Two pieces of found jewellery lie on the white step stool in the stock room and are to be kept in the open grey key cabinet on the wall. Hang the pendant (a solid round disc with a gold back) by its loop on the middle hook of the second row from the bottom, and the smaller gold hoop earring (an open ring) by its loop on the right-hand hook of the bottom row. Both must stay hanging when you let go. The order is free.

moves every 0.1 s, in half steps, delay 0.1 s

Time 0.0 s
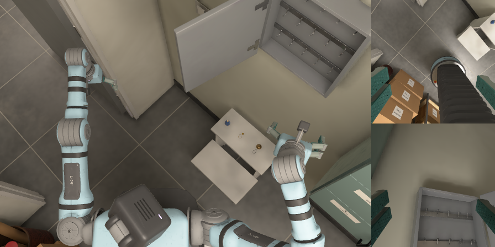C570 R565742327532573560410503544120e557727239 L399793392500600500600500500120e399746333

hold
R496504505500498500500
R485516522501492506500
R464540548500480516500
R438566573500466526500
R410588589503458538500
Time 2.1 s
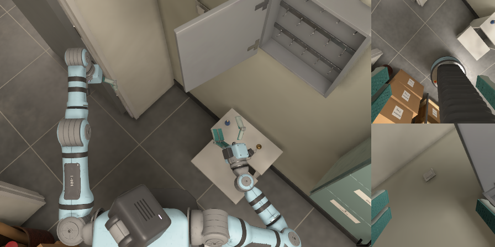C570 R521811358482496598562422509120e562815250 L399793392500600500600500500120e399747333

R513522493491512508500
R504508498
hold
hold
R503500500499500502500
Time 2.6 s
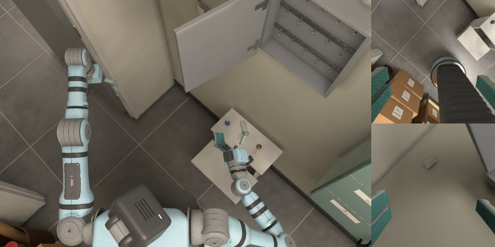C570 R523814357487500599565424508120e560817249 L399793392500600500600500500120e399747333

R512506507497506508500
R520514516494514518500
R529522525493524528500
R535528533491530534484
R534530537489532537500
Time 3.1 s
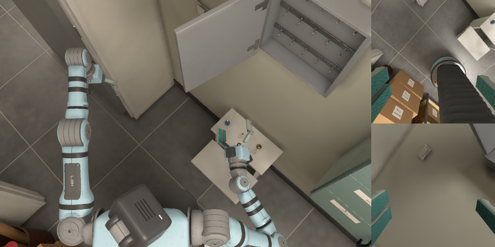C570 R529819363503504600579439500120e551828251 L399793392500600500600500500120e399747333

R532532538489532537467
R530532539487532536500
R532534540486532537474
R529534541486532537500
R525532540484532536473
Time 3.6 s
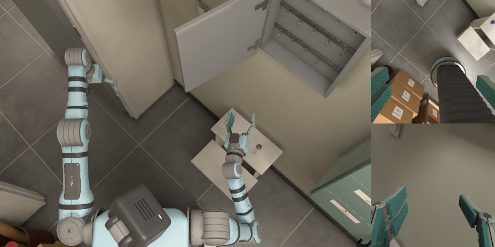C570 R537828374527520594592467480069e533840265 L399793392500600500600500500120e399747333

R522532540484532536500
R521530542484532536474
R521528542484534536500
R519528540483534535482
R519528538483534535500
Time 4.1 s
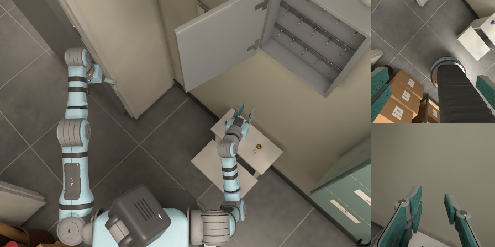C570 R543836385543544579589493455028e522840287 L399793392500600500600500500120e399747333

R517526536483534535500
R516524535483534535500
R516524535483534535500
R516524535483534535500
R514524534484534533500
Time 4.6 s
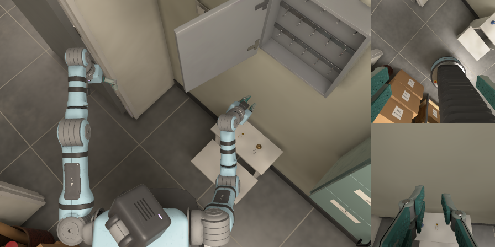C570 R547844396546569556570510430027e519829309 L399793392500600500600500500120e399747333

R515522532486534534500
R513520528486532534500
R510514520488526529500
R507508513492518519500
R505502504497510510500
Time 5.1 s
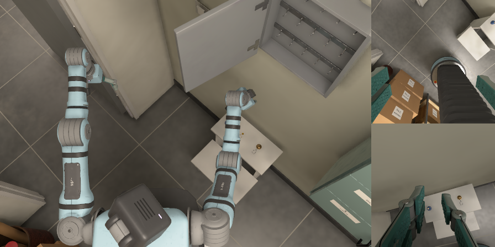C570 R550849403537586535546516413027e520811324 L399793393500600500600500500120e399747333

R503498500
hold
hold
hold
R500506500 L500504500
R500514500e500512500 L500512500e500506497
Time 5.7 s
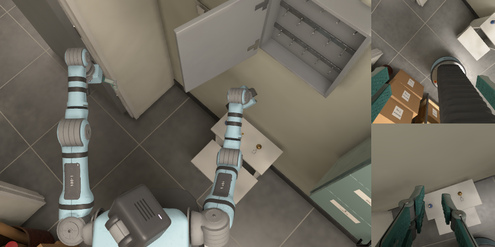C570 R550849403536587535545517412027e521810324 L399793392500600500600500500120e399747333

R500522500e500524500 L498522499e500522500
R500532500e500536500 L498532499e500536500
R500538500e500540500 L500538500e501538498
R500546500e500542500 L501546498e500540500
R500552500e498546499 L501552498e500546500
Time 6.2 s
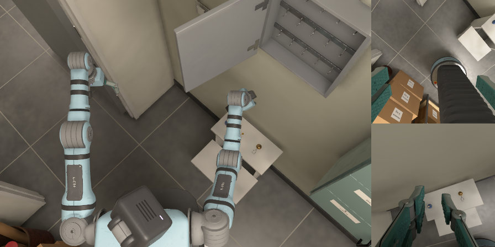C570 R550858403536587535545517412027e521819324 L399802392500600500600500500120e399755333

R500550500e500548500 L501550498e500548500
R500544500e500546500 L500546500e500546500
R500542500e500544500 L498542499e500544500
R500544500e500546500 L500546497e500546500
R498544499e500546500 L500544497e500546500
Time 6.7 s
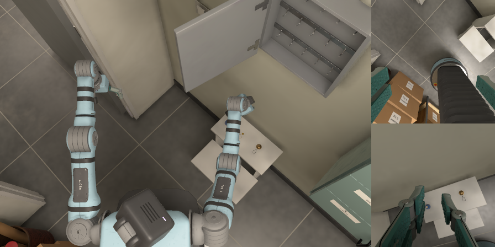C570 R550871403536587535545517412027e520832324 L399815392500600500600500500120e399768333

R500546497e501548498 L500546497e500546500
R500544500e500544500 L500544500e500544500
R500544500e500544500 L500544500e500544500
R500542500e500544500 L501544498e500544500
R500544500e500546500 L500544497e500544500
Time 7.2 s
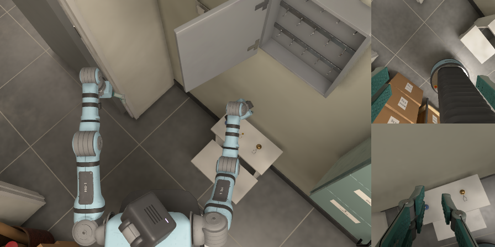C570 R550884403536587535545517412027e520844324 L399828392500600500600500500120e399781333

R500546500e500546500 L500546497e500546500
R500546500e500546500 L498546499e500546500
R500544500e500546500 L500544500e500544500
R500544500e500546500 L500544500e500544500
R500546497e501546498 L501546498e500546500
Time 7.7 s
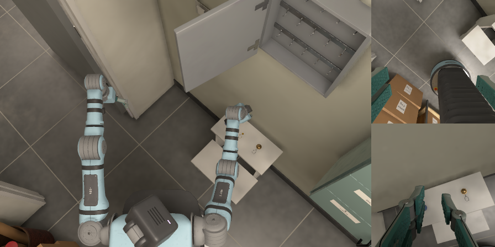C570 R550896403536587535545517412027e520857324 L399840392500600500600500500120e399793333

R500546497e501546498 L500546497e500546500
R500544500e500544500 L498546499e500544500
R500538500e500542500 L500538500e500540500
R500530500e502538501 L500530500e500540500
R501522498e502528501 L501522498e500532500
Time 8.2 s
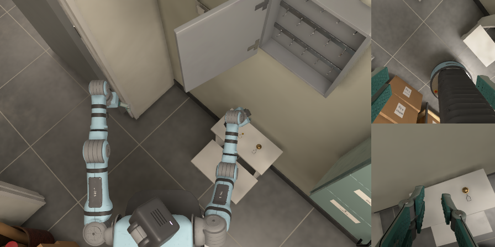C570 R550907403536587535545517412027e521869324 L399851392500600500600500500120e399805333

R500512500e500514500 L500512497e500516500
Le500502500
hold
hold
hold
hold
